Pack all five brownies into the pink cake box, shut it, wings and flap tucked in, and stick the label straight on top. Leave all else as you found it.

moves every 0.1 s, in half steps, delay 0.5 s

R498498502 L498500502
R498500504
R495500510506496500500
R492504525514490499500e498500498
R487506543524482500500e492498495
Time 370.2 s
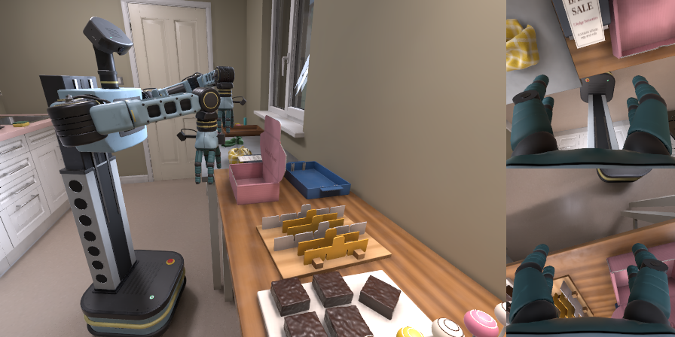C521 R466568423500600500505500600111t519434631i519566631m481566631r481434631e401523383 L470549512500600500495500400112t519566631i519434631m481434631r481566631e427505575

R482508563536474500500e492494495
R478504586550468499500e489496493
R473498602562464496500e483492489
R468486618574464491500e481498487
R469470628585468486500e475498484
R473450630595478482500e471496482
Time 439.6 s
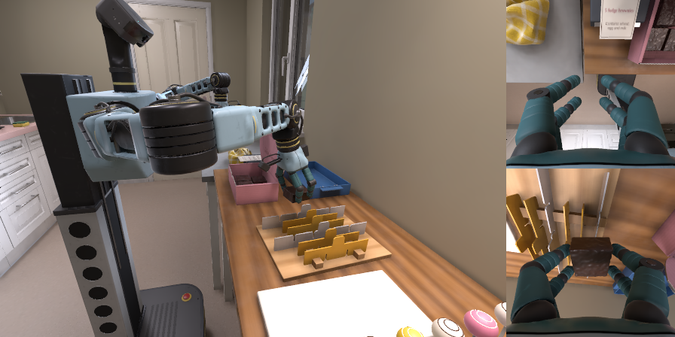C521 R526572402525596510462501592050t519467631i519534631m481534631r481467631e474517330 L464555522500600500521500402028t519522631i519478631m481478631r481522631e400521558

R468510652502512500500e552486645
R470508652502512500500e540496650
R471508642502510500500e526498645
R476508626502508498500
R482506595502506498500
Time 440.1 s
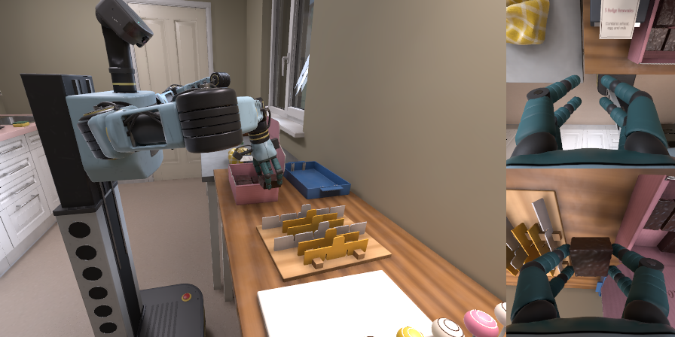C521 R513574427526596507471501596050t519467631i519534631m481534631r481467631e485514348 L464555522500600500521500402028t519522631i519478631m481478631r481522631e400521558

R488502561
R492500531
hold
R498498502502500500500
hold
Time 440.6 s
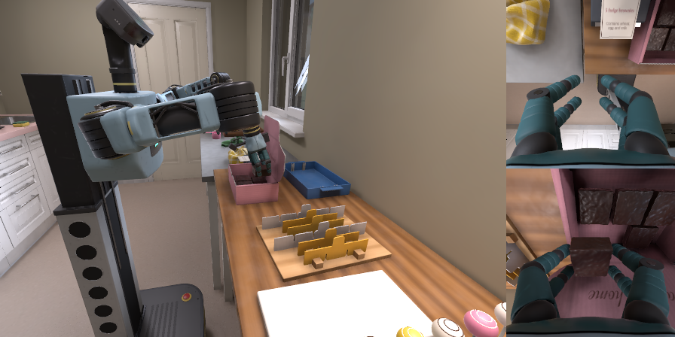C521 R508575454527596505478501598050t519467631i519534631m481534631r481467631e490513375 L464555522500600500521500402028t519522631i519478631m481478631r481522631e400521558

hold
hold
hold
hold
hold
R500500494
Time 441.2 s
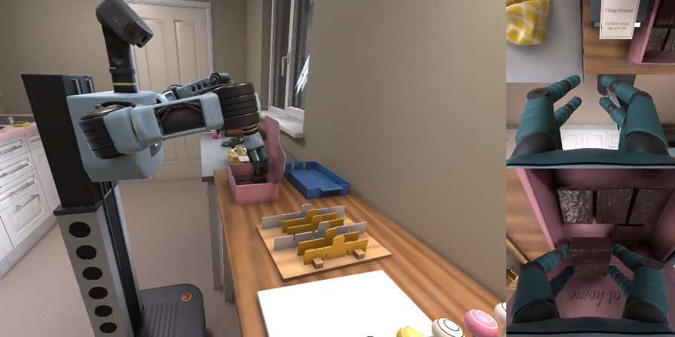C521 R507576458527596506479500598050t519467631i519534631m481534631r481467631e490513379 L464555522500600500521500402028t519522631i519478631m481478631r481522631e400521558

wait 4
R512518501
R524540502
R524562502
R516576501
R506584498
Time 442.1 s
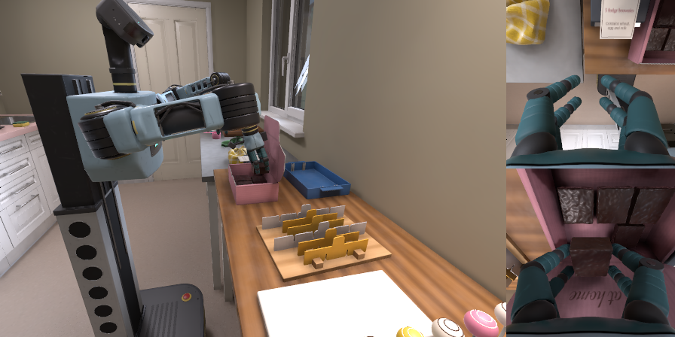C521 R507576458527596506478500598050t519467631i519534631m481534631r481467631e490514378 L464555522500600500521500402028t519522631i519478631m481478631r481522631e400521558

R500582498
R498572498e501528510
R498556498e501522508
R498536498
hold
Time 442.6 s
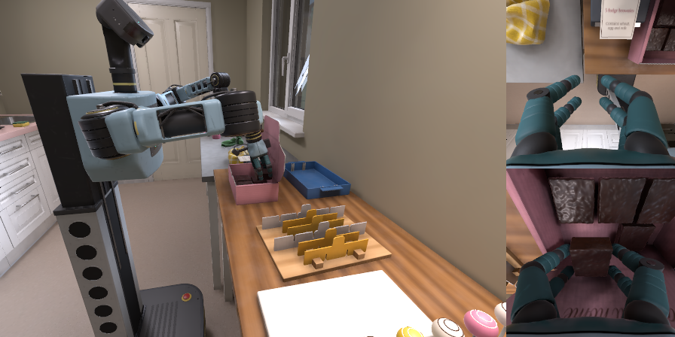C521 R511586459527596506479500598050t519467631i519534631m481534631r481467631e491520380 L464555522500600500521500402028t519522631i519478631m481478631r481522631e400521558

hold
hold
hold
Rt500502500i500497500m500498500r500503500
Rt500501500i500499500m500499500r500501500
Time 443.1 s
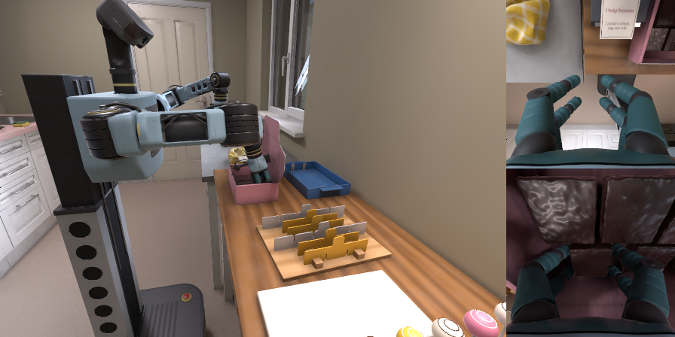C521 R511598459527596506479500598050t519467631i519534631m481534631r481467631e491524382 L464555522500600500521500402028t519522631i519478631m481478631r481522631e400521558

Rt500499500i500501500m500501500r500499500
Rt500496500i500503500m500503500r500497500
Rt500494500i500505500m500505500r500495500
Rt500494500i500506500m500506500r500494500
Ri500504500m500504500
Ri500502500
R498494498
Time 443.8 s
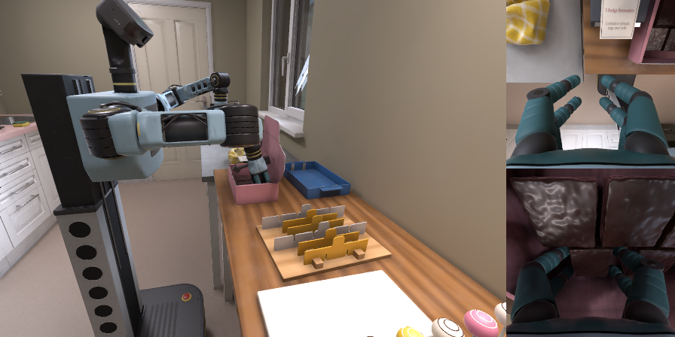C521 R511599459527596506478500598053t519466631i519535631m481535631r481466631e491525382 L464555522500600500521500402028t519522631i519478631m481478631r481522631e400521558

R498472498
R500442498
R500414498
R498398496
R490390497e493446492
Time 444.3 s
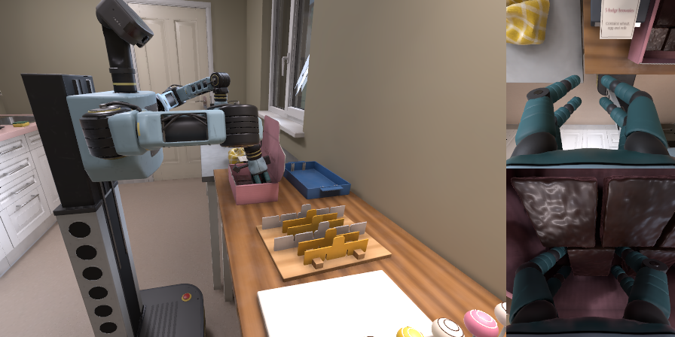C521 R511599459527596506478500598063t519460631i519540631m481540631r481460631e491525382 L464555522500600500521500402028t519522631i519478631m481478631r481522631e400521558

R476392494
R443406486
R410428480
R396448477
R402462476
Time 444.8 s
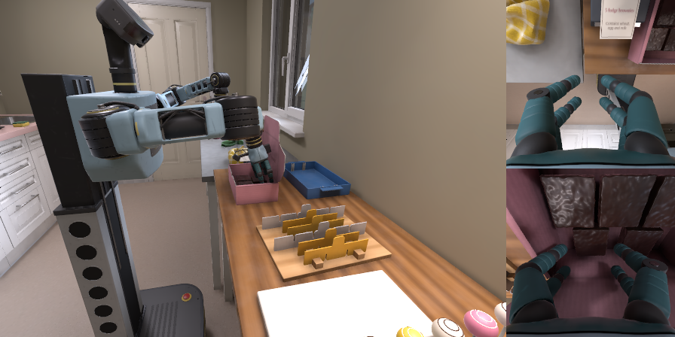C521 R511583459527596506478500598063t519460631i519540631m481540631r481460631e490518380 L464555522500600500521500402028t519522631i519478631m481478631r481522631e400521558

R431478483
hold
hold
hold
hold
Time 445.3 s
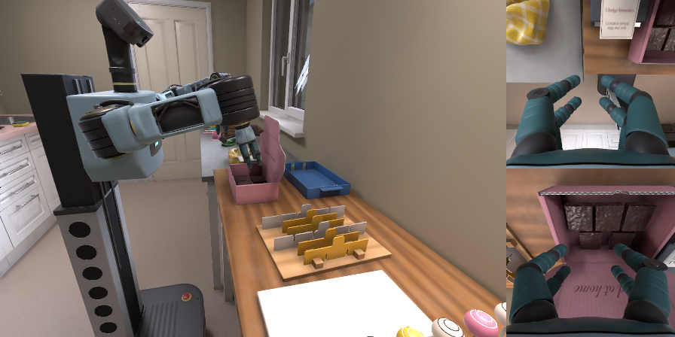C521 R496568455528596506478500598063t519460631i519540631m481540631r481460631e489509376 L464555522500600500521500402028t519522631i519478631m481478631r481522631e400521558

hold
B496501502
B483502508
B468502515
B458503520
B457503520
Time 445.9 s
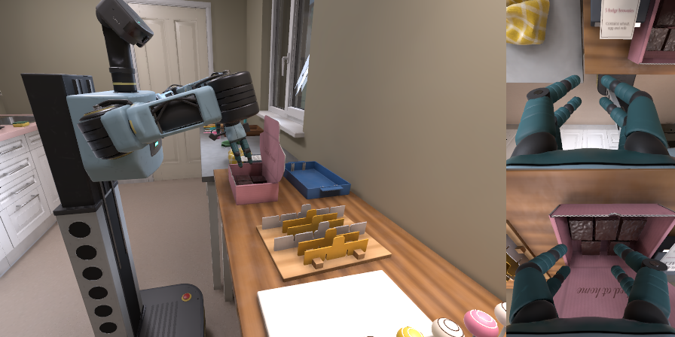C521 R491567454527596506479500598063t519460631i519540631m481540631r481460631e489508376 L464555522500600500521500402028t519522631i519478631m481478631r481522631e400521558

B465503516
B482502509
hold
hold
hold
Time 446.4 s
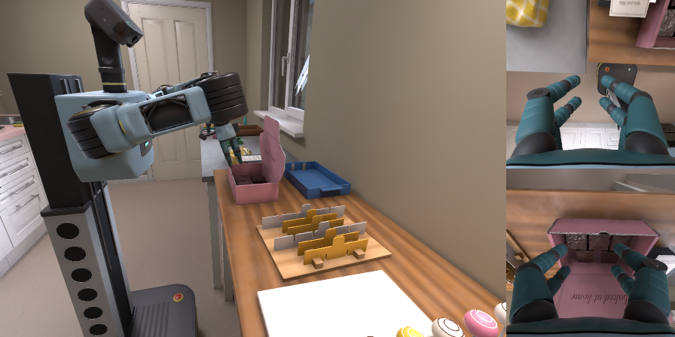C521 R475567457527596507474500596063t519460631i519540631m481540631r481460631e475508379 L444555523500600500526500403028t519522631i519478631m481478631r481522631e375521556

hold
hold
hold
hold
hold
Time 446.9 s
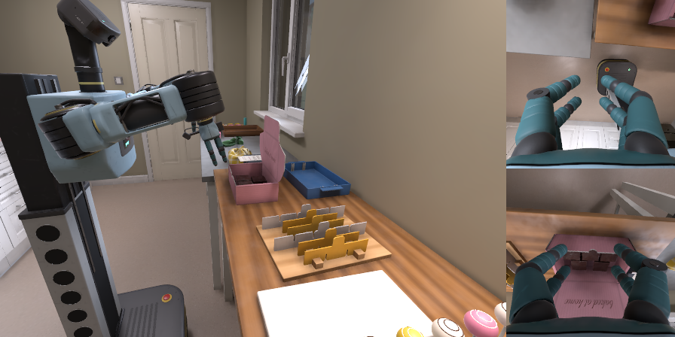C521 R469568458526596508472500596063t519460631i519540631m481540631r481460631e471509379 L437555524499600500528500404028t519522631i519478631m481478631r481522631e370520555

hold
hold
R513494479506484500500t500503500i500498500m500497500r500503500 L518492495496518496500
R533490460514466501500t500512500i500488500m500488500r500512500 L542488491489538493500
R550488443520452501500t500512500m500488500r500512500 L563484488485554489500
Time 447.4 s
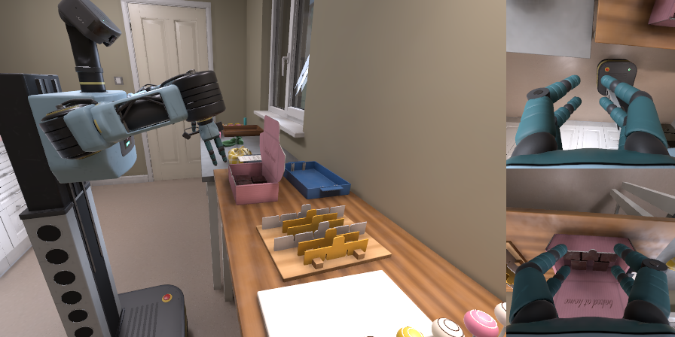C521 R468567458527596508472500596063t519460631i519540631m481540631r481460631e471509380 L436555523500600500528500404028t519522631i519478631m481478631r481522631e370520555

R558486434522446499500t500512500i500488500m500488500r500512500 L571482483485560487500
R560486432524444494500t500501500i500498500m500498500r500502500 L573480485485562485500
R558484434526444492500t500509498i500486497m500486497r500514497 L571480487485562481500
R558484434525444490500t500504500i500495500m500495500r500505500 L571482487485564479500
R560484432527444488500i500495500m500496500 L571482487486564477500
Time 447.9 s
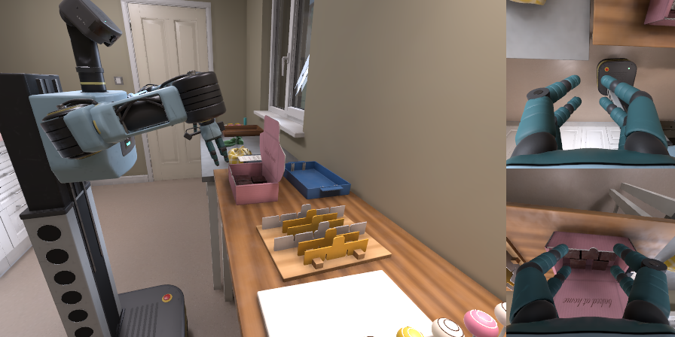C521 R471566455525596514462496592051t519467631i519535631m481534631r481466631e472511369 L440554523502600496517496401028t519522631i519478631m481478631r481522631e373520555

R560486432527444484500t500507498i500488497m500488497r500511497 L573482487488562477500
R562486432529444482500t500518493i500472488m500473488r500527488 L573480487488562475500
R560486432529446478500t500499501i500502501m500502501r500499501e447528421 L573480487488560473500e547490487
R562484432530448476500t500493503i500510503 L571482487490560471500
R560484434532450474500 L571482489492560468500
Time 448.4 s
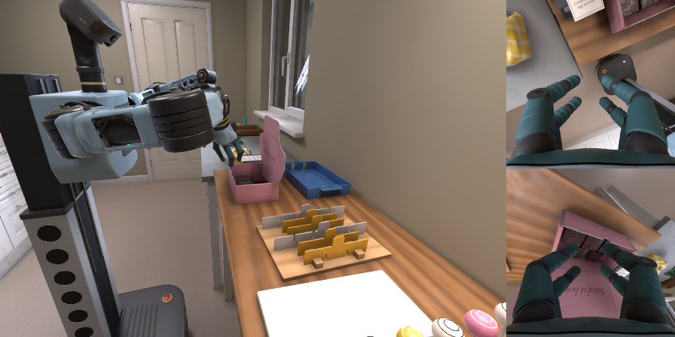C521 R483563443518590539430484569028t519478630i519522630m481521630r481478630e467519343 L455550520508598483473486405028t519522631i519478631m481478631r481522631e382518554

R562484434532452474500r500492502 L571482489492560468500
R562486436534452472500 L571482489492560466500
R562488440534454470500 L573484487494558464500
R565492450534458470500 L571486489493556462500
R570496463532464470500 L575492489496554464500
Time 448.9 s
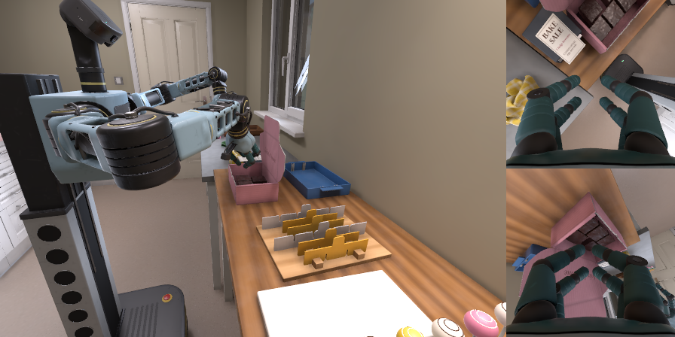C521 R495560430509579561408484534020t519480631i519517630m481517630r481483630e456525327 L470547518515594470434487426028t519522631i519478631m481478631r481522631e392517552

R581504485524472476500 L591500486496540472500
R591512506517482483500e550518557 L609512483
R590518524509490489500 L611518483
R578520533 L597522483
R552516529 L563516488
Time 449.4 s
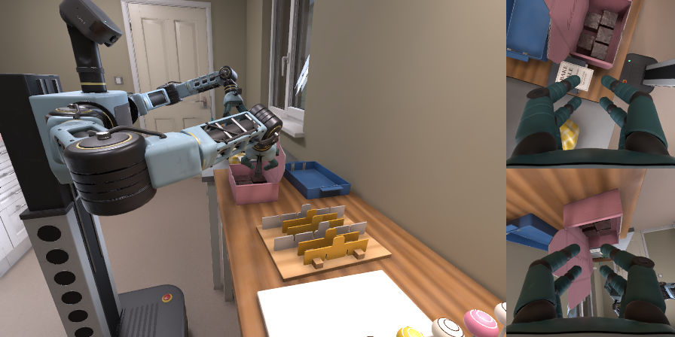C521 R508558419499562579400497501027t519478631i519521631m481522631r481478631e453531324 L485543516521588458409503459028t519522631i519478631m481478631r481522631e402518548

R527508520 L534508494
L512502497
L502500500502500498500
L500500500
hold
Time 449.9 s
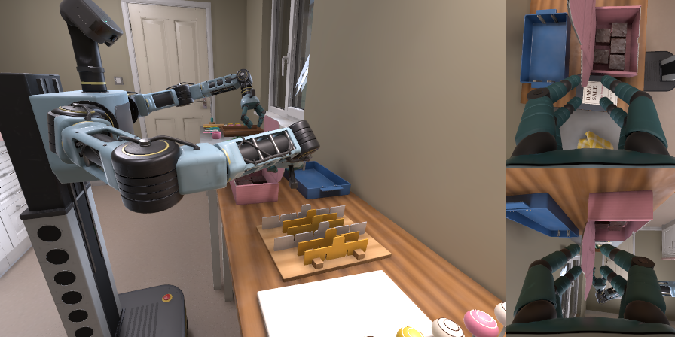C521 R525560421495553584401507490027t519478631i519521631m481522631r481478631e463534336 L506546513523586454404511473028t519522631i519478631m481478631r481522631e419517536

hold
hold
R498498500
hold
L496498498
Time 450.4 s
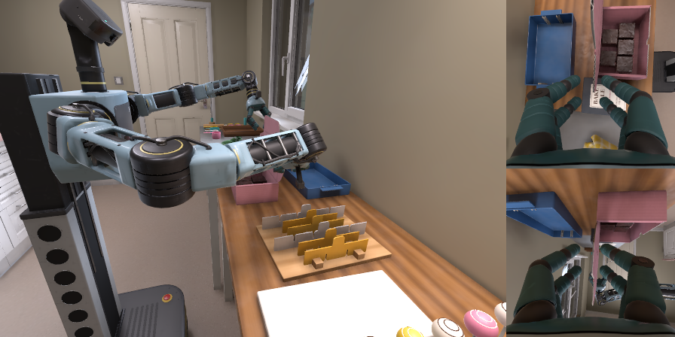C521 R528561423496554584401507490027t519478631i519521631m481522631r481478631e464534338 L509547512524586454405512473028t519522631i519478631m481478631r481522631e421517534

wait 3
R493508513 L495512490
R490516525 L497526480
R486524537 L498538474
R487526541 L500542472
R489526541 L502542474
R488524537 L500540476
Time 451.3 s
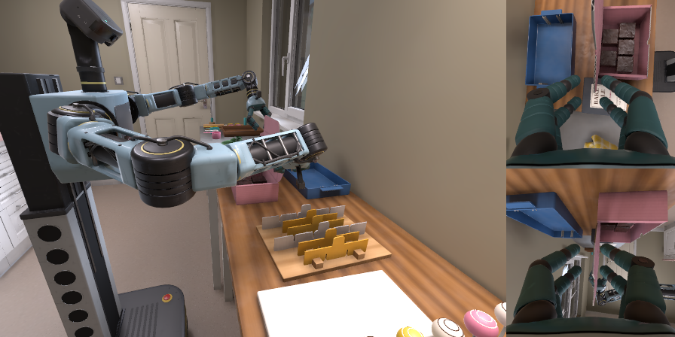C521 R528561423496554584401508491027t519478631i519521631m481522631r481478631e464534338 L509547512524586454405512473028t519522631i519478631m481478631r481522631e421517534

R492516527 L499530482
hold
L498506496
hold
hold
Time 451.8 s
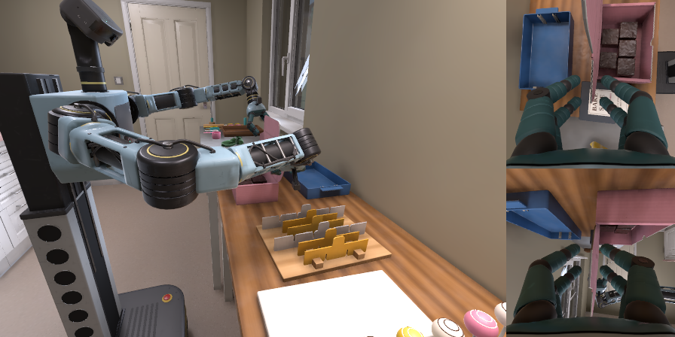C521 R526566430496554584401507490027t519478631i519521631m481522631r481478631e465537340 L510554507524586455405512473028t519522631i519478631m481478631r481522631e421521535

hold
hold
hold
R496498502
hold
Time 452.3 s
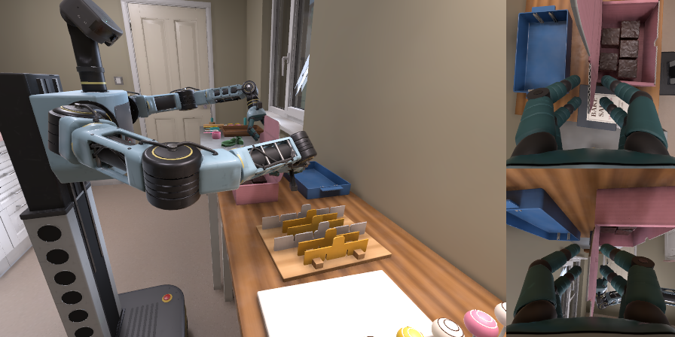C521 R526568433496554584401507491027t519478631i519521631m481522631r481478631e465537341 L510557505524586454405512473028t519522631i519478631m481478631r481522631e421522535

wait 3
Rt500505500i500496500m500495500r500505500 Lt500495500i500505500m500505500r500495500
hold
Rt500505500i500496500m500495500 Lt500495500i500505500m500505500r500495500
Rt500505500i500496500m500495500r500505500 Lt500495500i500505500m500505500r500495500
Rt500505500i500496500m500495500r500505500 Lt500495500i500505500m500505500r500495500
Rt500505500i500496500m500495500r500505500 Lt500495500i500505500m500505500r500495500
Rt500505500i500496500m500495500r500505500 Lt500495500i500505500m500505500r500495500
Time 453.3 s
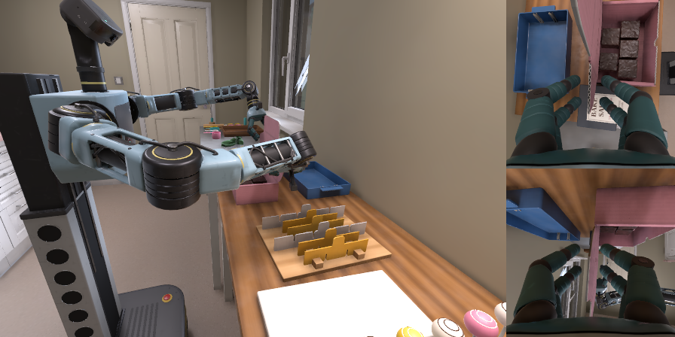C521 R525568433496554584401507491023t519480631i519520631m481520631r481480631e465537341 L510557505524586454405512473023t519520631i519480631m481480631r481520631e421522535

Rt500505500i500496500m500495500r500505500 Lt500495500i500505500m500505500r500495500
Rt500505500i500496500m500495500r500505500 Lt500495500i500505500m500505500r500495500
Rt500505500i500496500m500495500r500505500 Lt500495500i500505500m500505500r500495500
Rt500503500i500496500m500495500r500505500 Lt500500499i500505500m500505500r500495500
Rt500500499i500496500m500500499r500502500 Lt500496498i500507497m500507497r500493497
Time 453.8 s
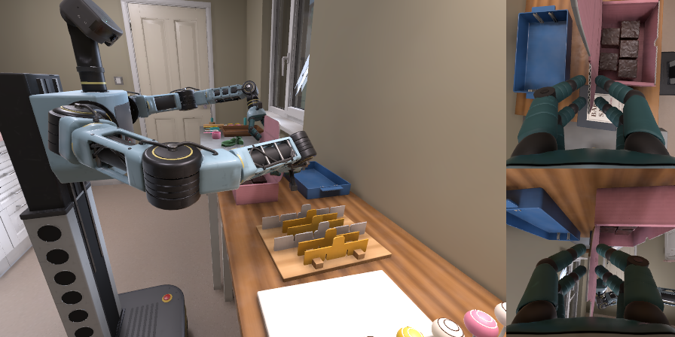C521 R525568433496554584401507491010t519488631i519514631m481513631r481487631e465537341 L510557505524586454405512473009t519512631i519487631m481487631r481513631e421522535

Rt500505498i500495498m500493497r500506498 Lt500489494i500517491m500517491r500483491
Rt500512494i500485492m500482491r500516491 Lt500482491i500525484m500525484r500474484
Rt500519490i500476485m500473484r500525484 Lt500482490i500526483m500526483r500473482
Rt500519489i500474484m500472482r500527483 Lr500474483
R494498498500506500500 L494498500500494500500
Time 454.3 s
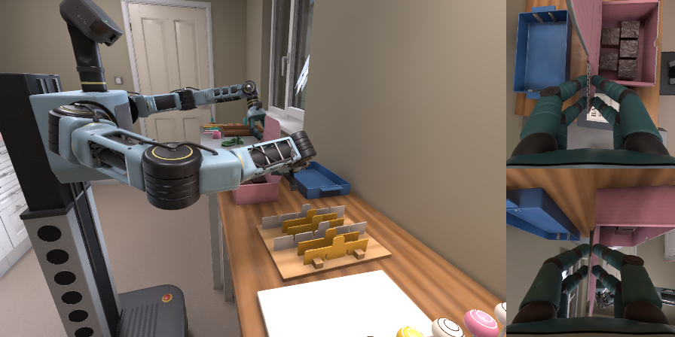C521 R525568433496554584401508491001t519493632i519510631m481509632r481492632e465537341 L510557506524586454405512473001t519508631i519492632m481492632r481508632e421522535

R490498499500516500500t500518490i500475485e488488477 L490498499500482500500
R482498497498532502500m500473483 L486498497498468502500e474492524
R474500498498546502500 L480498493498454502500
R468500500498558504500 L477498490498442504500
R462500503500566504500 L475498486496432504500
R458502507502570504500 L475498484494428504500
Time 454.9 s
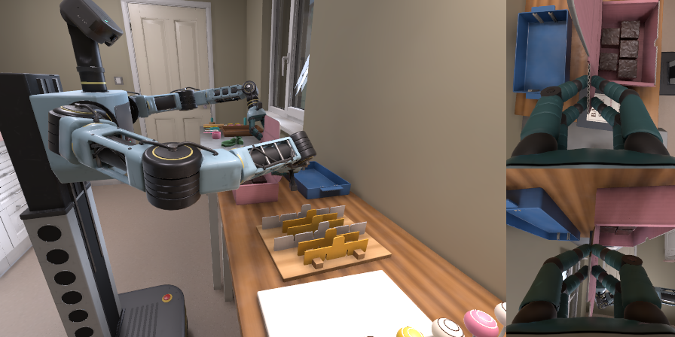C521 R525568433497554584401507492000t519495630i519508630m481507631r481494631e465537340 L510557505524586455405512471000t519506630i519493631m481493631r481506631e420522536

R457502511504570504500e482476477 L477498482494426504500e475492518
R457502517504570506500e496502494 L479498479494424504500e479480511
R461502523504572506500 L482498475492422505500
R468500526506578504500 L484496473492420505500
R472498530506580502500 L488498471492420503500
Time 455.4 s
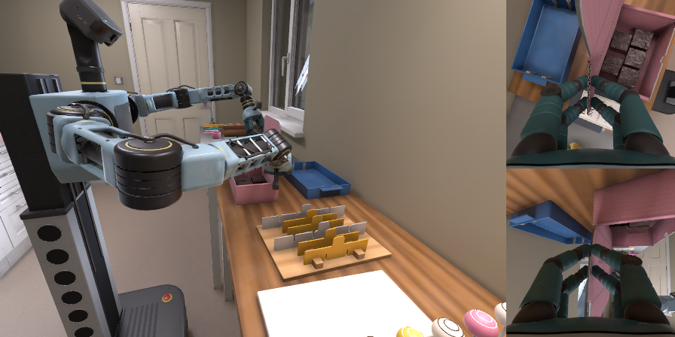C521 R521568433526556579404506527000t518494631i519507630m481507631r481494630e458530330 L507557504537586465421509440000t519506630i519493631m481493631r481506630e412520542

R476498534506580500500 L490498471492420503500
R480498535506578500500 L494498470492422501500
R482498533506574498500 L496496470494426498500
R482500531506566496500 L494498472496434496500
R482502527505556490500e537516608 L488502475499444490500
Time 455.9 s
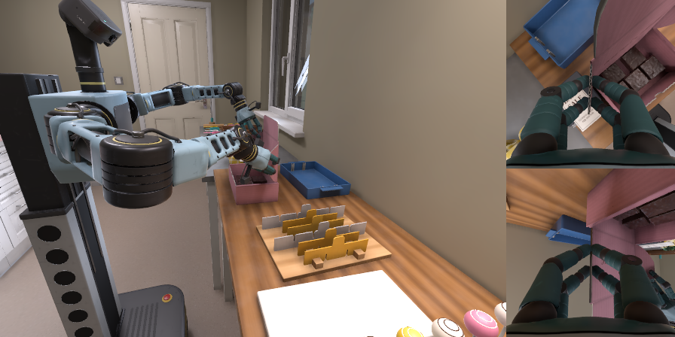C521 R514568436558556559428503569000t518495631i519508630m481507631r481494630e460532332 L503557500548586484462504408000t518507630i519494630m481493631r481506630e409516543

R479508519505544484500e524520589 L480506477501458482500
R477512512506530474500e512524565 L473510482502470474500
R476518504508518467500e505526538 L465514484504484468500
R474522500509508461500 L459520487505494462500e475510522
R474528496509502455500 L455526489509500457500e472516526
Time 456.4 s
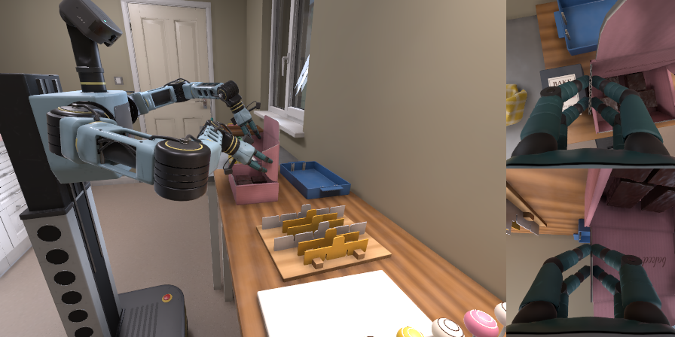C521 R511568442580553526469500595000t519495630i519508630m481507631r481494630e470538353 L502558495551586506511501401000t518507630i519494630m481493631r481506630e414512539

R474532494509498451500 L455530489511504453500e474524526
R476536494509496451500 L455536491511506451500
R480534493507494455500 L461534491509506455500
R486524495506496468500 L471524492506504470500
hold
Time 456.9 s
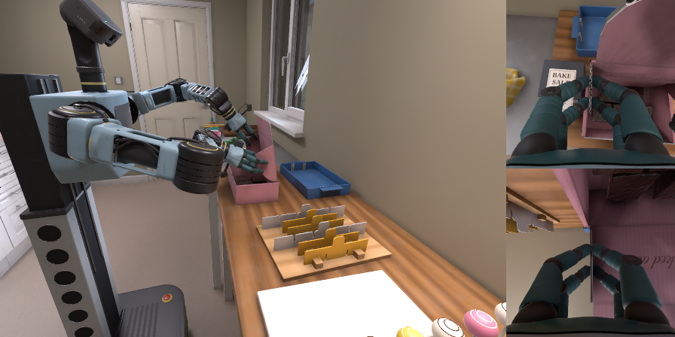C521 R507571443592535514485499599000t519495630i519508630m481507631r481494630e471542361 L497560493565574518528499404000t519507630i519494630m481493630r481506630e411512541

hold
L498502496
hold
Lt500484492m500526483
Lt500489495i500517490m500518490r500483490
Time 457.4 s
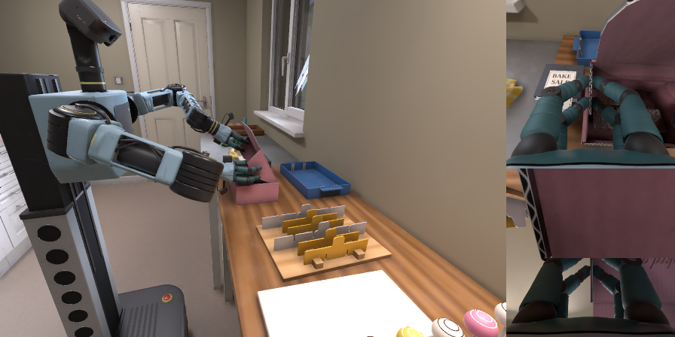C521 R503576442598507518482498598000t519495630i519508630m481507631r481494630e470548363 L490565492583551520524498403000t519507630i519494630m481493630r481506631e408518545

Lt500497499i500504498m500504498r500496498
Lt500502500i500499500m500498500r500501500
Lt500504500i500497500m500497500r500503500
Lt500507500i500494500m500494500r500508500
Lt500519501i500480500m500480500r500520500
Lt500522501i500473499m500472499r500523500
Li500481500m500475498
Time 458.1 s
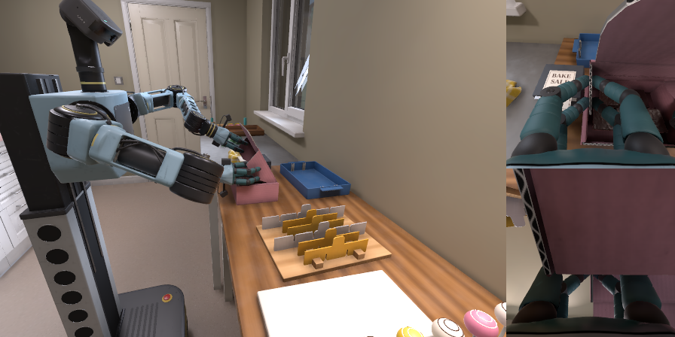C521 R503576442598505518482498598000t519495630i519508630m481507631r481494630e470548363 L490566491584550520524498403000t519507630i519492631m481492631r481507631e408519545

R498500500 Li500491500m500490500
Lm500500501
Rt500517491i500475484 L494494498500500502500m500504501r500502500
L478482495499500508500t500501500
L461468493497500516500
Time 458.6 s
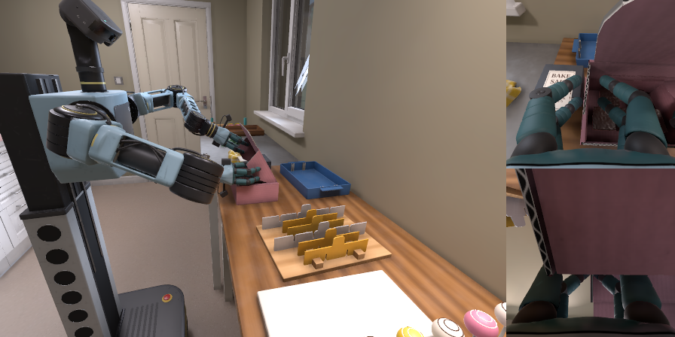C521 R503576442598505518482498598000t519495630i519508630m481507631r481494630e470548363 L490566491584550520524498403040t519527631i519471631m481470631r481526631e408519545

L451460489495500520500
L450460497491498523500
L456470529483490519500
L464476567471480514500
L471478606457466513500
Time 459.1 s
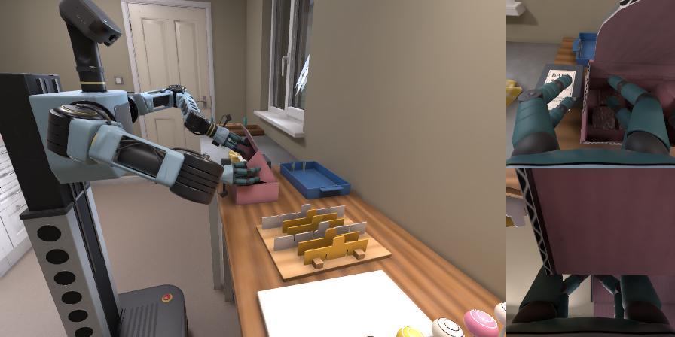C521 R503576442598505518482498598000t519495630i519508630m481507631r481494630e470548363 L488565491583552520524499403050t519533631i519467631m481466631r481533631e407517545

L484468617445454514500e398512535
L512450595439444516500e449490513
L542432559435436516500
L564418528435430518500
L573412511437426520500
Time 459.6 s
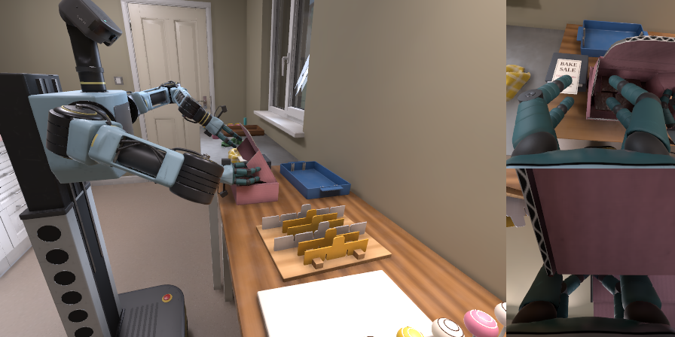C521 R503576442598505518482498598000t519495630i519508630m481507631r481494630e470548363 L480558496575564518531491405050t519533631i519467631m481466631r481533631e394516551

L575410505439424520500
L572414493445424520500
L570422469451426519500
L564436436459434517500
L552460386471448512500
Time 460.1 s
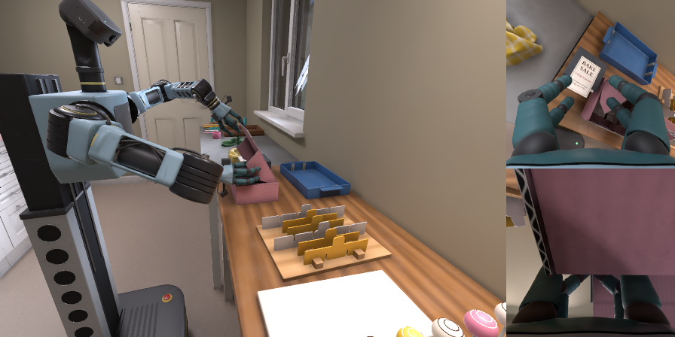C521 R503576442598505518482498598000t519495630i519508630m481507631r481494630e470549363 L485548511560579515567461437050t519533631i519467631m481466631r481533631e394511550

L542482345481462509500e591466394
L532498319486472507500e586470382
L527506310488478505500
L525510308490480505500
L520512318490482505500
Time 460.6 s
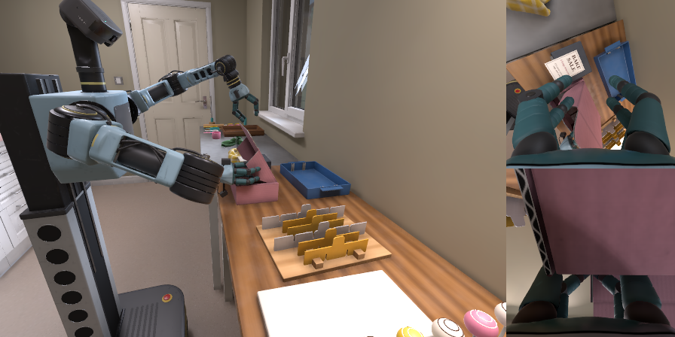C521 R503576442598505518482498598000t519495630i519508630m481507631r481494630e470549363 L499533506541591509591459492050t519533631i519467631m481466631r481533631e414503536

L504516349494486502500
L484522387496492500500
R498500500 L467524430
L457528463
R498500500500500500500 L455530483498500500500
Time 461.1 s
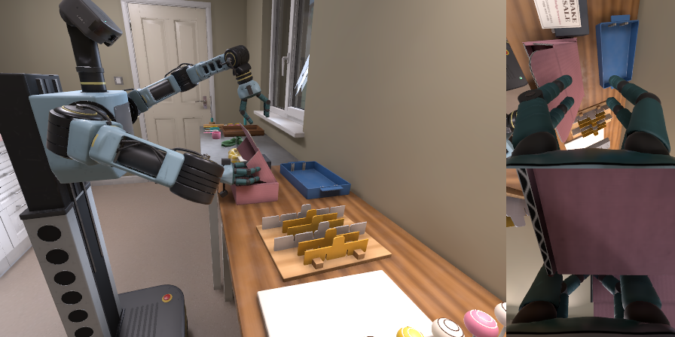C521 R503576442598505518482498598000t519495630i519508630m481507631r481494630e470549363 L506532471534594508593465514050t519533631i519467631m481466631r481533631e430498510

L455536491
L461542493498500502500
L468548494498500504500
L476552496498500506500m500496500
L484556497499500508500i500496500
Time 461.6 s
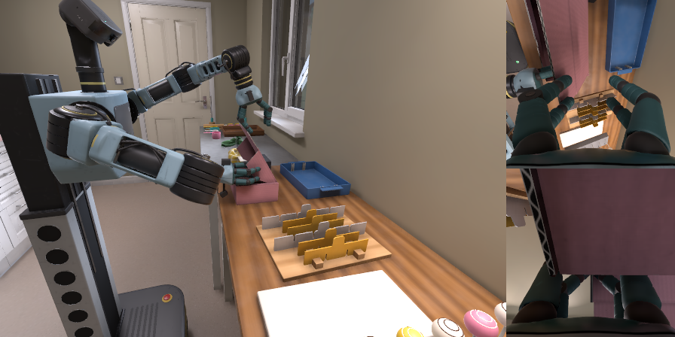C521 R503577442598505518482498598000t518495630i519508630m481507631r481495630e470549363 L502537452534594508592466519049t519533631i519467631m481468631r481533631e432499504

L494558500499500508500i500495500m500494500
L502556502499500510500i500494501
L508554503499500512500i500493501m500493501
L514548505499500512500i500493501m500494501
L516542505497500512500m500497501
